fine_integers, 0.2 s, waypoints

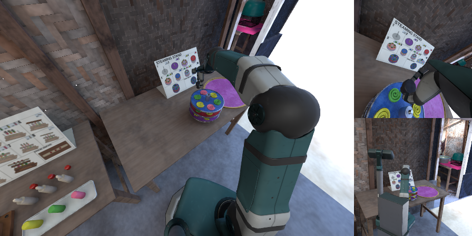R 613 327 267, 0 0 -100, 87 49 0, 21, tips 15 21 124, 16 69 125, 6 45 63. Base. Head 24 53. Camera 8 204 708, 55 25 -80, 41 -91 0
61250,32663,26654,-15917,-27046,19,2102,1517,2110,12420,1583,6938,12546,628,4486,6293,0,0,0,4224,9213

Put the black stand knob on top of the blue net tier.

62483,27828,27381,-16858,-26474,15,575,1635,3391,12224,1687,5718,12268,630,4490,6286,-22,0,-3,4219,9208
